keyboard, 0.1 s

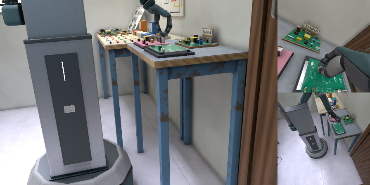R 116 102 1245, 2 99 12, 99 0 -17, 4, tips 15 36 124, 24 55 125, 6 56 126. Base. Camera 993, -2 31 95, 100 6 0

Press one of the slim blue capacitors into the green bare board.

> x4 B -28 0 0.0
